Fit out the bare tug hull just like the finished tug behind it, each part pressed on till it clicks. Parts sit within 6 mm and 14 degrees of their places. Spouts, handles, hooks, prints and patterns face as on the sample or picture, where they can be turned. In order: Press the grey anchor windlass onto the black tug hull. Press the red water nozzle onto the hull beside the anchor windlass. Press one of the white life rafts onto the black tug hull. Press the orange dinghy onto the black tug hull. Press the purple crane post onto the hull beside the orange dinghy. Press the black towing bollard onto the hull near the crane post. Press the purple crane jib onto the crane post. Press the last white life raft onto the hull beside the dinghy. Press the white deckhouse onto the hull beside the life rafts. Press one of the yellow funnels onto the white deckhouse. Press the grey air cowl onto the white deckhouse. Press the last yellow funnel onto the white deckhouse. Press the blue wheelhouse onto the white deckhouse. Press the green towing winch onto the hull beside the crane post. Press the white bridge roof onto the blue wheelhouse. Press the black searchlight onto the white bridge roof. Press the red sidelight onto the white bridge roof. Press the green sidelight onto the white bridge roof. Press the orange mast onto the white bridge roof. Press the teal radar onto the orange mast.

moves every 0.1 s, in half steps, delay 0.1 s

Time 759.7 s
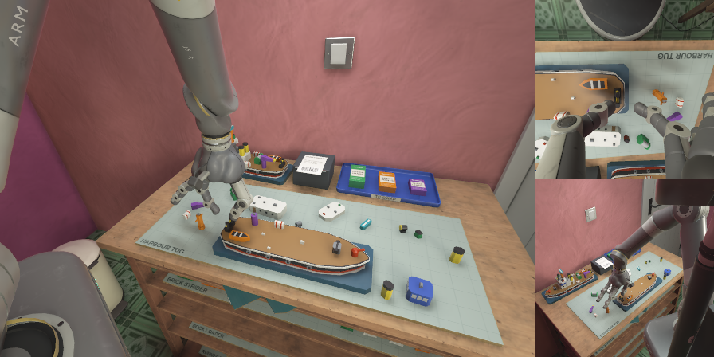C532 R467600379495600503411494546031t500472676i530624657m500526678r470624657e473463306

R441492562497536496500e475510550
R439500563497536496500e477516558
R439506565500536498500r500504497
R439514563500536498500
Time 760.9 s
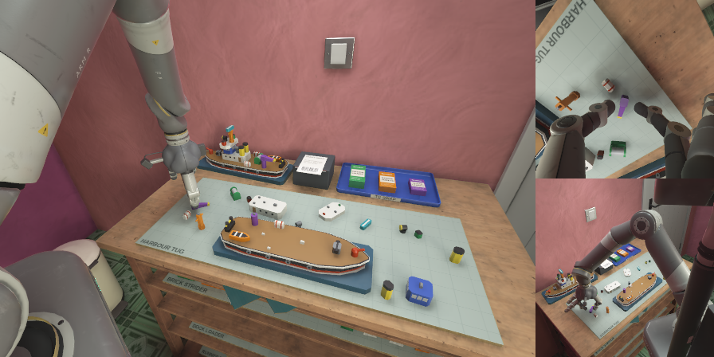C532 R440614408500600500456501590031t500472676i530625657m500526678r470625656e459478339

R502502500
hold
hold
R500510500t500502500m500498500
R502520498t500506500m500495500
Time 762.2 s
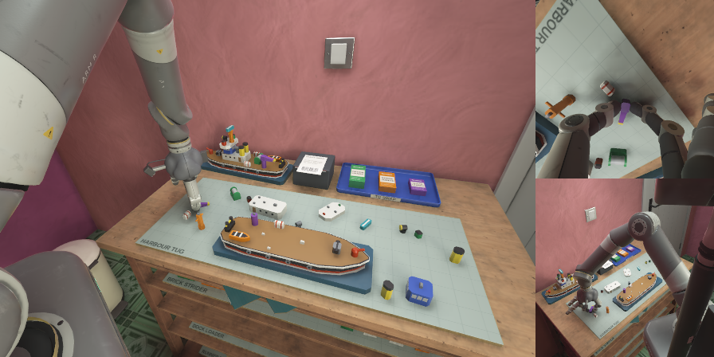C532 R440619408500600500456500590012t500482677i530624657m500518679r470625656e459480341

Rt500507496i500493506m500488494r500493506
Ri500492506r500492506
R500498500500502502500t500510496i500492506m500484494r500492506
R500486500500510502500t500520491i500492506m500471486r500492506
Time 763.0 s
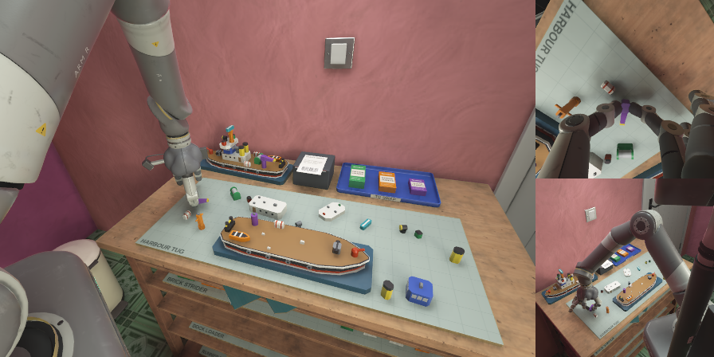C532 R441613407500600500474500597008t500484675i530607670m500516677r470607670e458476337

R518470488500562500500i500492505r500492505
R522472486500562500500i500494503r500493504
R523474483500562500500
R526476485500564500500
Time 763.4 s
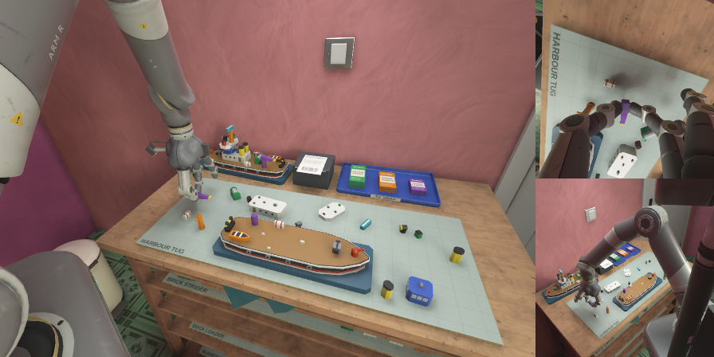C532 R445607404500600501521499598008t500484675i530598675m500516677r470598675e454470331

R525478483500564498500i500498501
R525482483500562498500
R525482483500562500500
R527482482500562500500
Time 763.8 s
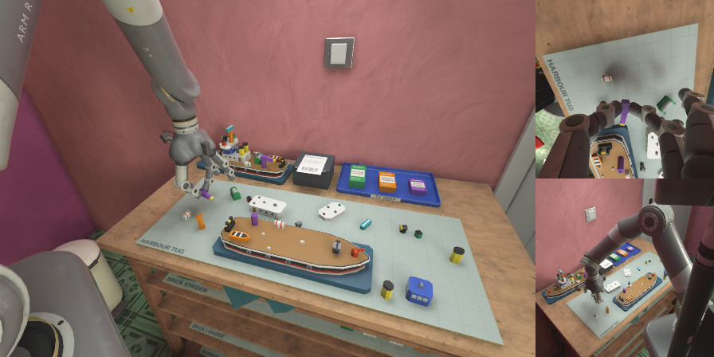C532 R451602401501600501565499576008t500484675i530596676m500516677r470597676e451466327

R529484480500562498500
R529484480500564498500
R529484482500564500500
R531486482500562500500e499490484
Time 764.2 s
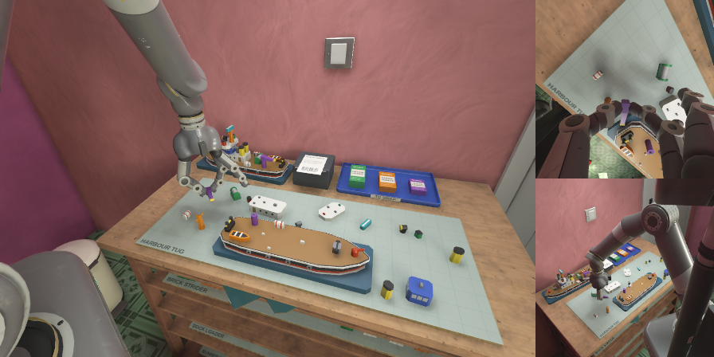C532 R457598396502600501593498536008t500484675i530596676m500516677r470597676e448463323

R529488480500562498500
R529490480500564498500
R529488482500564498500
R531490482500562498500
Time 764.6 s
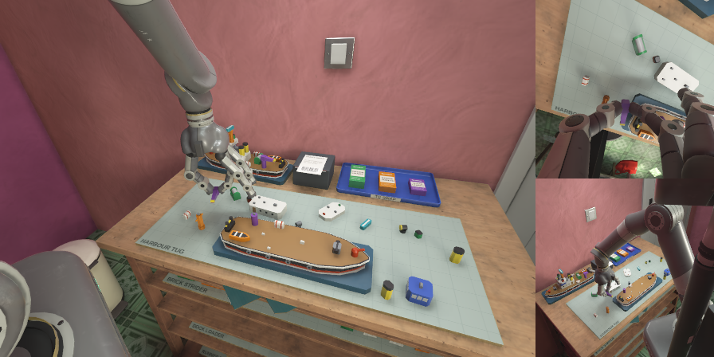C532 R464596392502600500599498487008t500484675i530596676m500516677r470597676e447461320

R531492480500562500500
R531492480498564500500
R531490480498564498500
R531492480500562498500
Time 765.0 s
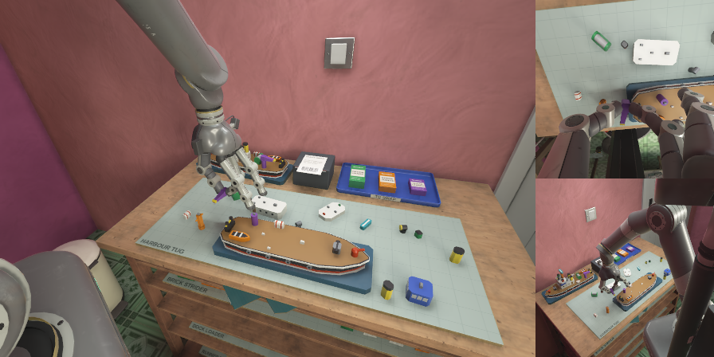C532 R471594387502600498581497442008t500484675i530596676m500516677r470597676e445460318

R531494480500562498500
R531496480500564498500
R531496482498564500500
R531496480498562500500
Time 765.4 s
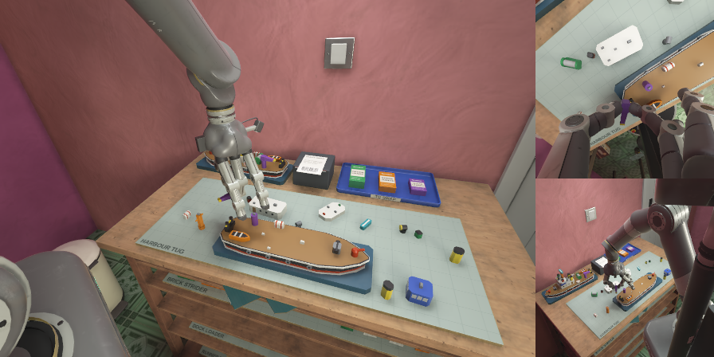C532 R477593383501600497544497410008t500484675i530596676m500516677r470597676e445459317

R533498479500562498500
R531502480500560498500
R531506480500554500500
R527514482498542500500
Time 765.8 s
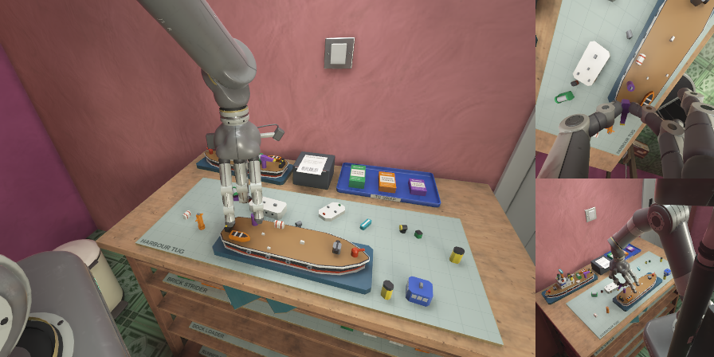C532 R484592378500600496498496400008t500484675i530596676m500516677r470597676e445459317

R522520486498530500500
R511524492500516500500
R504524497
R500518500
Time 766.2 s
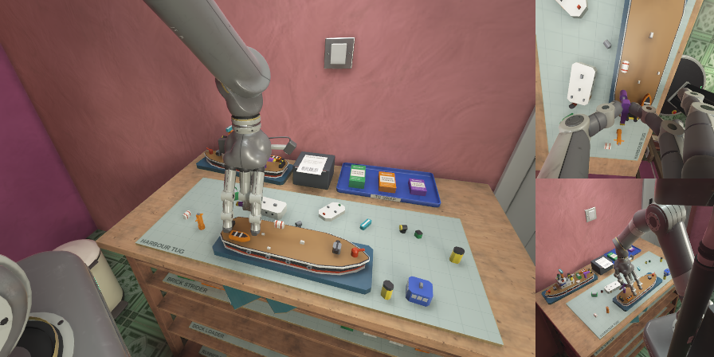C532 R488597376498600496479496402008t500484675i530596676m500516677r470597676e447461320

R500510500500500500500
hold
hold
R500500500
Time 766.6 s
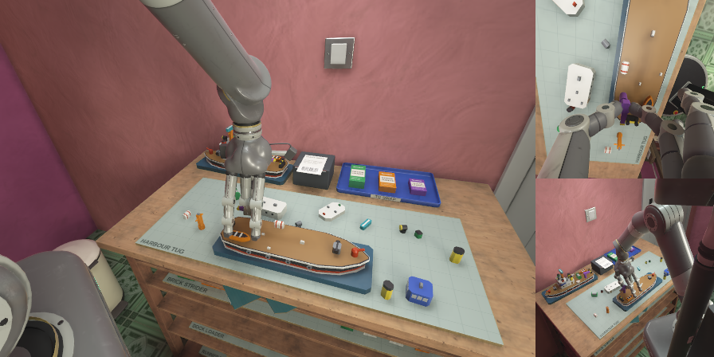C532 R488599376498600496479496402008t500484675i530596676m500516677r470597676e447461321

hold
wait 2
R499500504500506500500
R499502506500512500500
R501504504500510500500
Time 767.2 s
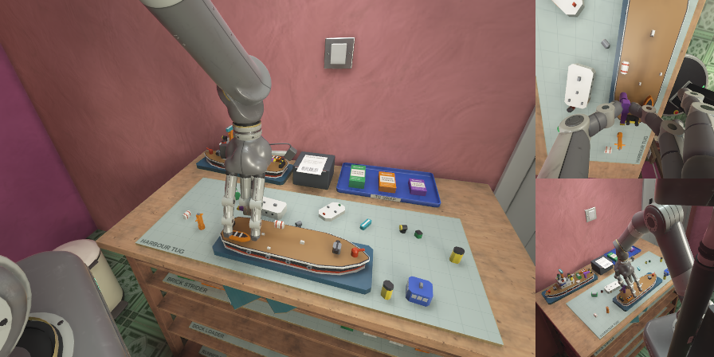C532 R488599376498600496476496403008t500484675i530596676m500516677r470597676e447462322

R500508500
R500514498
R500518498
R500512500
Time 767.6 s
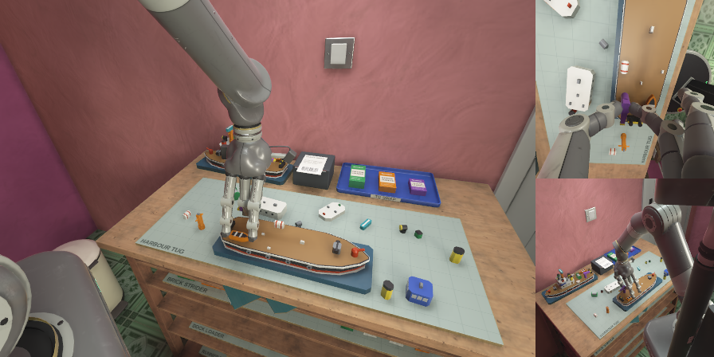C532 R488602376498600496473495404008t500484675i530596676m500516677r470597676e447463323

hold
hold
R500500500t500514494m500475489
R500498500t500499500m500499500
Rt500499500m500501500
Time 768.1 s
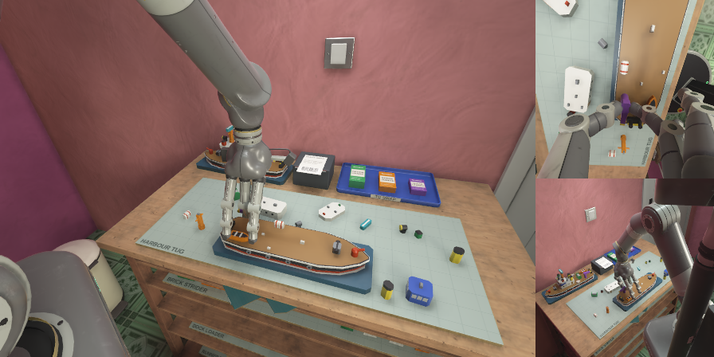C532 R488602376498600496473495404010t500483675i530596676m500516678r470597676e447463323

Rt500498500m500502500
Rt500497500m500503500
Rt500495500i500508496m500504500r500508496
Rt500494500i500517490m500504500r500516491
Ri500517490r500516490
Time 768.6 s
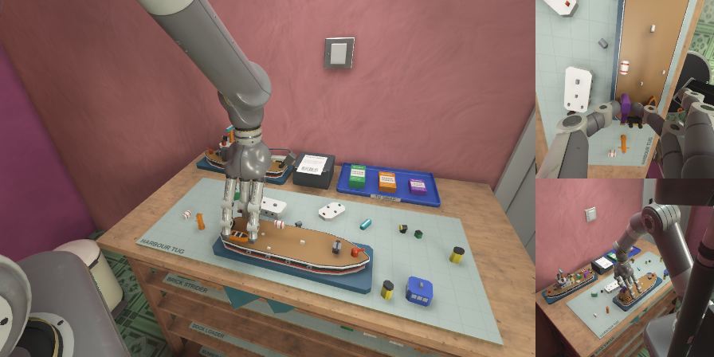C532 R488602376498600496473496404019t500479675i530600674m500521678r470601674e447463323

R500494500500496500500t500492501i500516489m500506500r500513491
R494484503500488500500t500490501i500513490m500509500r500511492
R487476507500478500500i500510492r500510492
R475480509502464500500r500507494
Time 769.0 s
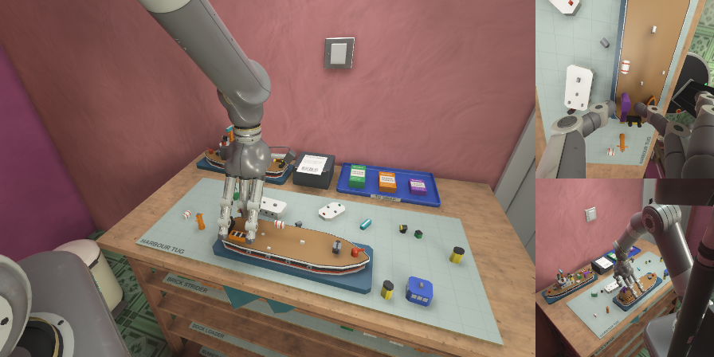C532 R487600377498600496479496402035t500470676i530620661m500529678r470620662e446462321

R464486513502452500500i500503497
R460490516500440500500
R460494516500434500500i500501499
R460496516502434500500
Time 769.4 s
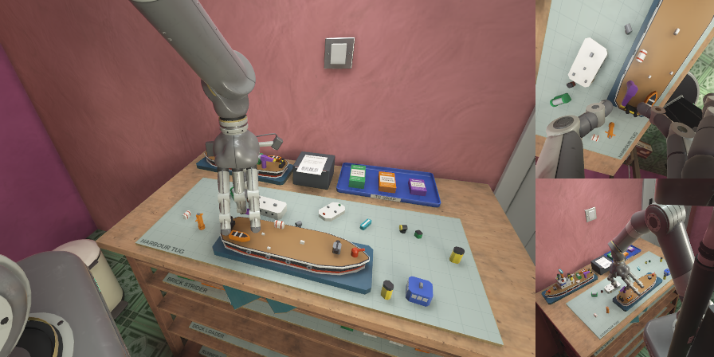C532 R479597380500600496519496402041t500467676i530624657m500531678r470624657e445460319

R460498516502434500500e505496493
R460500516500434502500
R460502516500434502500
R460502516500434502500
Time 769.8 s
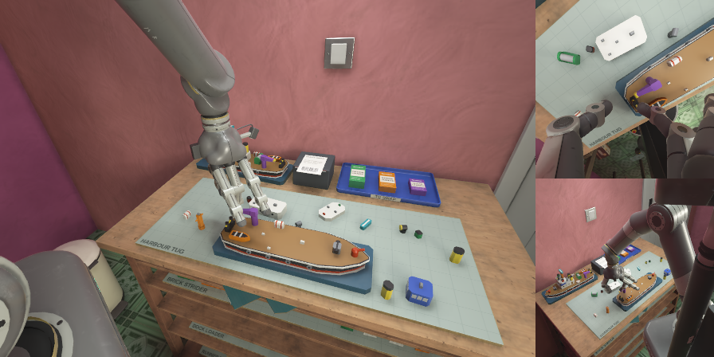C532 R470596384502600498565497424041t500467676i530625657m500531678r470624657e445459318

R460502514500434502500
R460504516500434502500
R460506516502434502500
R460506516502434502500
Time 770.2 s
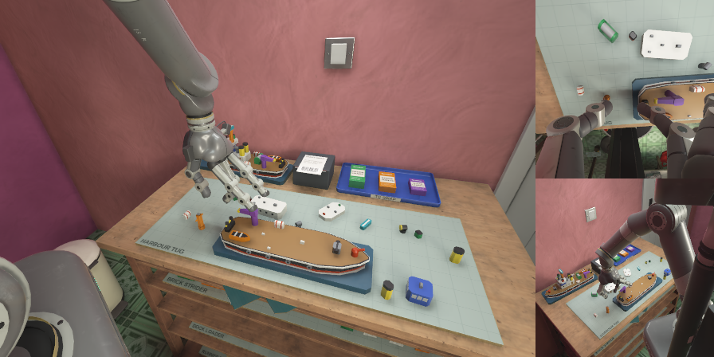C532 R461597388502600499594498467041t500467676i530625657m500531678r470624657e445460319

R462506514500434500500
R460506516500434500500
R460508516500434502500
R462510516500434502500
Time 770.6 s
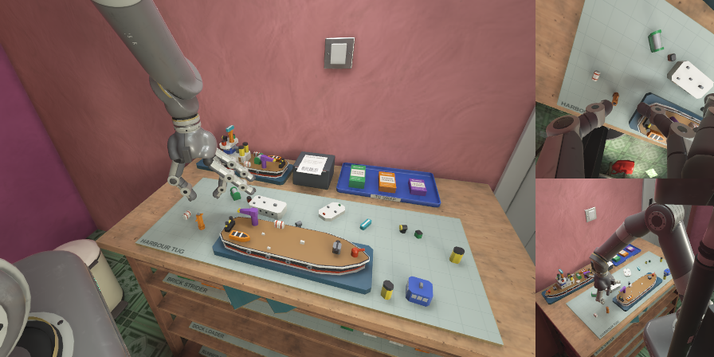C532 R453599391502600500598498518041t500467676i530625657m500531678r470624657e446461321

R464514515500434502500
R462514514498434502500
R464516513498434502500
R464518515500436502500
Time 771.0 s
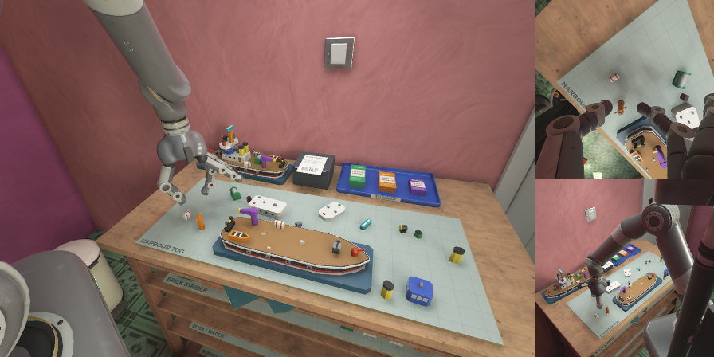C532 R444602395500600500576500564041t500467676i530625657m500531678r470624657e448464325

R468522512500442500500
R471528510500450500500
R477534509500462502500
R491538506500478502500
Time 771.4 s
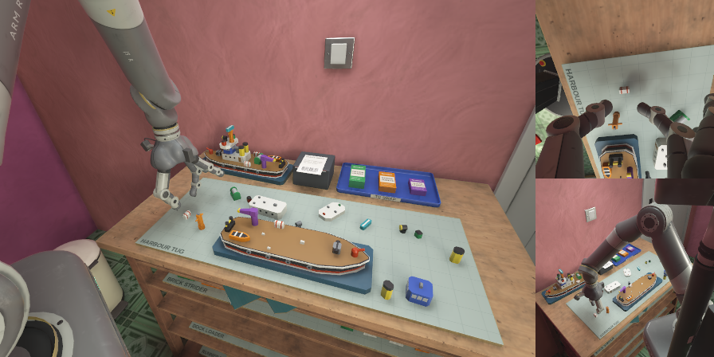C532 R437607397500600500543500590041t500467676i530625657m500531678r470624657e449468330

R496536501500490500500
R498524500
R500512500
R502506500
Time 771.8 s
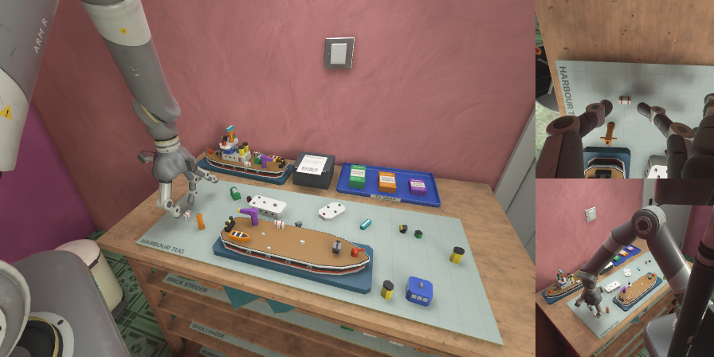C532 R436614398500600500536500593041t500467676i530625657m500531678r470624657e450471334

hold
hold
hold
R502510498t500505500m500495500
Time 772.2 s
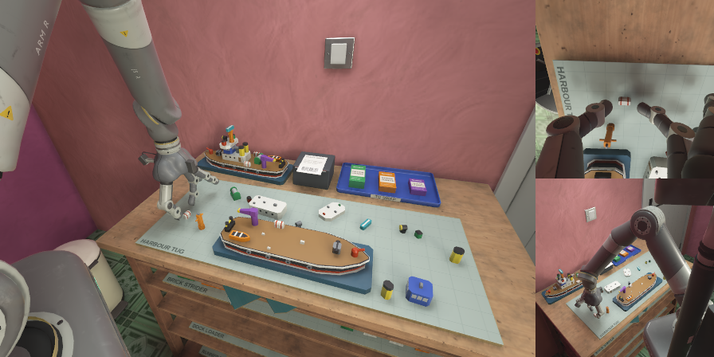C532 R436614398500600500536500593041t500467676i530625657m500531678r470624657e450471334

R502518498
R502518498t500505500
R500512500t500505500m500495500
R500506500t500505500
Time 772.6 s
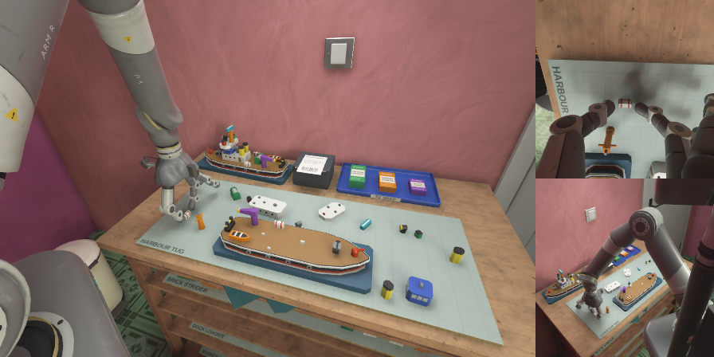C532 R437618398500600500536500593030t500472676i530625657m500526678r470624657e450473336

R500504500t500505500m500495500
Rt500505500m500495500
Rt500505500m500495500
Rt500501500m500499500
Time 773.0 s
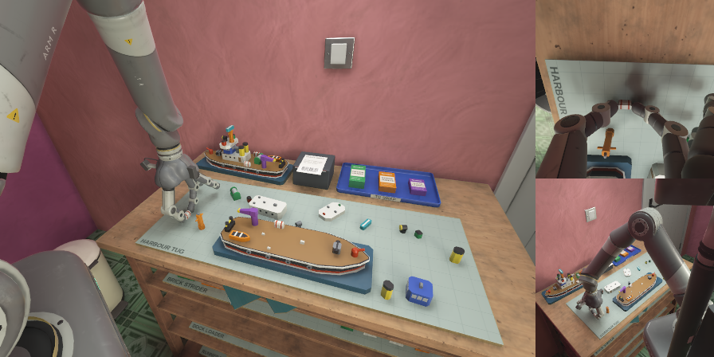C532 R437619398500600500536500593020t500478676i530625657m500521678r470624657e450473337

Rt500503499i500499501m500496499
Rt500505498i500494505m500491497r500497503
Rt500508497i500493506m500488495r500492507
R500498500t500507497i500492506r500491508
R500486500t500508497i500492506m500488496r500491507
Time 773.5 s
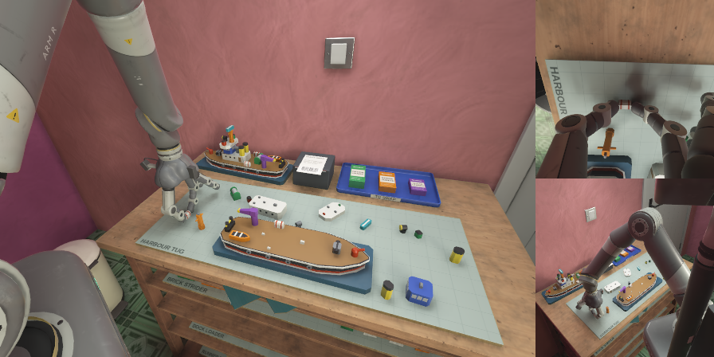C532 R437619398500600500536500593018t500478676i530619662m500520678r470620662e450473336

R504470497500502500500i500492506r500492506
R516448489500514500500i500492505r500493505
R530434478500528500500i500492505r500494504
R550436464502542500500i500492505
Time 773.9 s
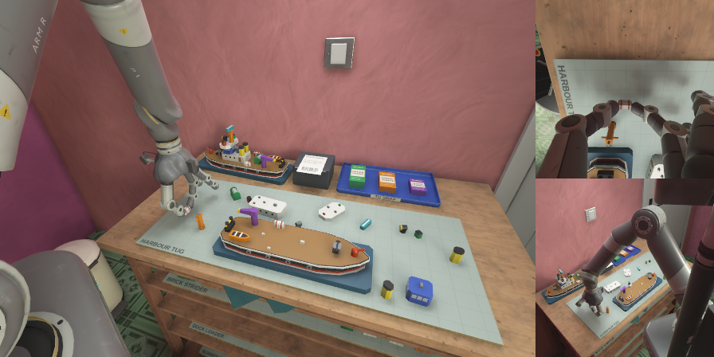C532 R439610396500600500543500590018t500479676i530609669m500520678r470610669e450467328

R567448454500552500500i500492505r500497502
R574460449500556500500i500492504r500496502
R577470446500556500500
R577476444500556500500i500495502
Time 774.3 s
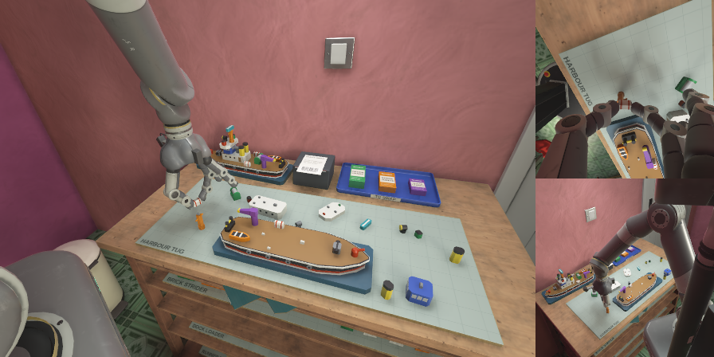C532 R453599385500600501575499566018t500479676i530599674m500520678r470605672e449458314

R579482444498556498500i500496502r500496502
R579486444498556498500
R581490444500556498500r500496502
R583494443500556498500
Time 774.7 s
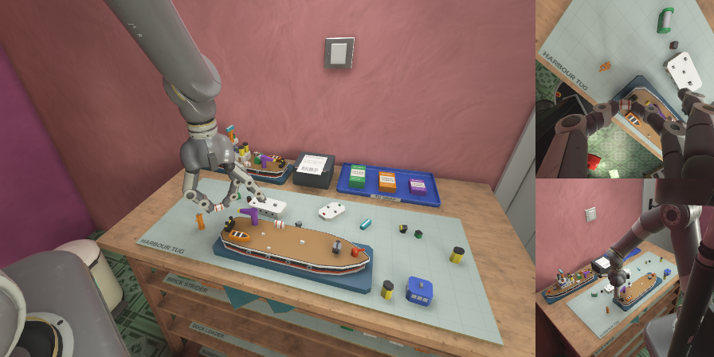C532 R471595373501600501596499528018t500479676i530595676m500520678r470601674e450455306

R581500444500556498500r500497501
R579508444498556498500
R575518447498554498500r500497501e526506495
R561532458500544498500
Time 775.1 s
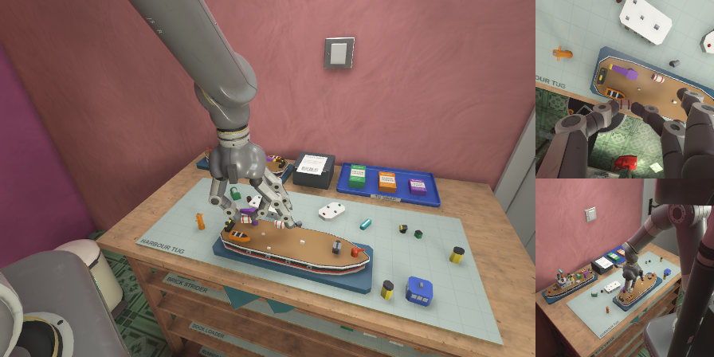C532 R488596360502600500599498485018t500479676i530594676m500520678r470597675e453455303

R543542469500532498500
R522538486500516498500
R507528497
R500516500500500500500
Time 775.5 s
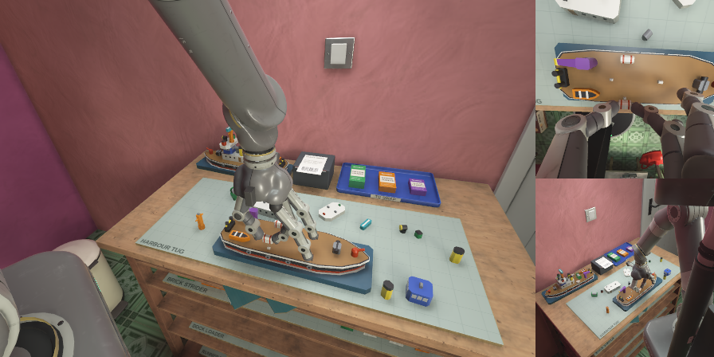C532 R497604354502600499594498465018t500479676i530594677m500520678r470596676e459458306

R498508500
hold
hold
hold
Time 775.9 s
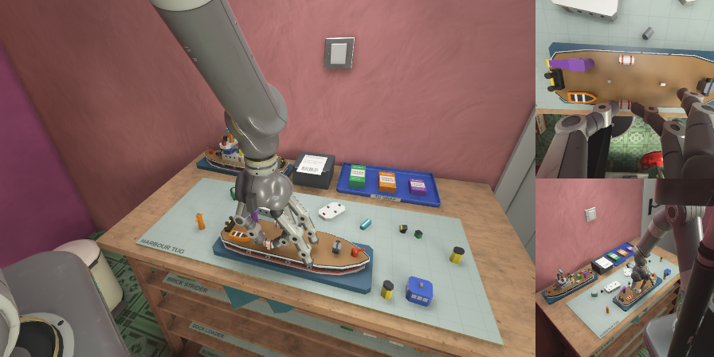C532 R496606354502600499594498465018t500479676i530594677m500520678r470596676e459458307

R498504500
R498508500
R498514498
R500518498
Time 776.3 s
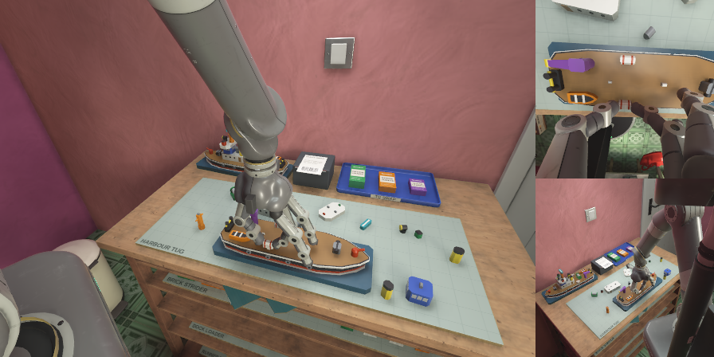C532 R496608354502600499594498465018t500479676i530594677m500520678r470596676e460459308

R500512500
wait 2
R500500500t500504499m500494498
Rt500499500m500499500
R500500500t500498500m500501500
Rt500497500m500502500
Rt500496500m500504500
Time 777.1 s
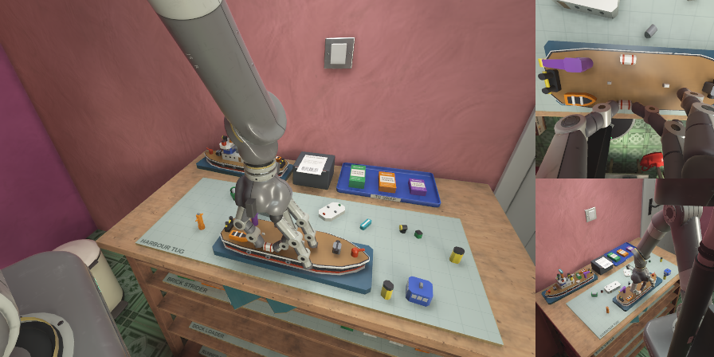C532 R496609354502600499594498465021t500477676i530594677m500522678r470596676e460459309

Rt500494500i500509496m500506500r500508496
Ri500517491r500517491
Rt500495500i500517490r500517490
R500496500500498500500t500494500i500516489m500504500r500516489
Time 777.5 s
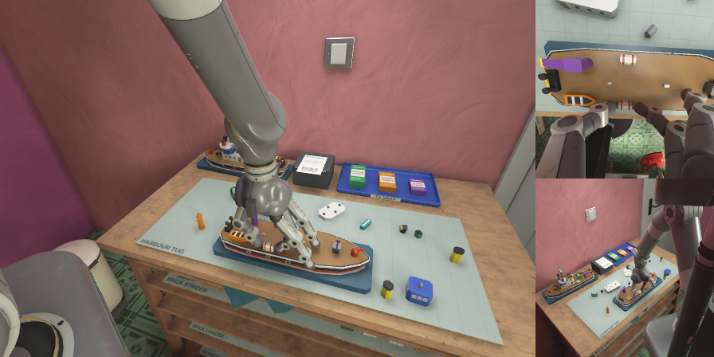C532 R496609354502600499594498465032t500472676i530606671m500527678r470608670e460459309

R500484502500488500500t500487500i500514489m500512500r500513490
R500468510500478500500t500483500i500511491m500517500r500510492
R499454529500464500500t500486500
R497450547500452500500
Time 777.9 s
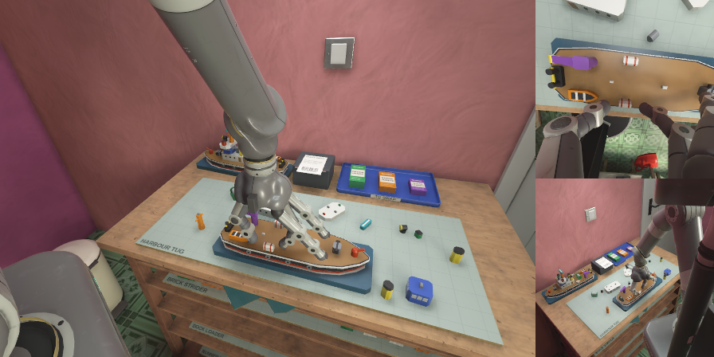C532 R496604356502600500597498477059t500458676i530622659m500541678r470623659e458457306

R499456565500442502500i500502499
R500470571498434502500r500501499
R498482576498432502500
R497488580500432502500
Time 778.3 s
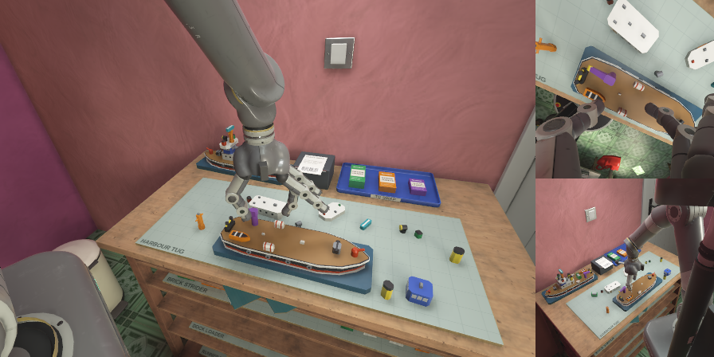C532 R496595370501600500597499524069t500453676i530625657m500545678r470624657e461459308

R499494580500432502500
R499500580500434500500
R499510578500438500500
R498520574500444502500
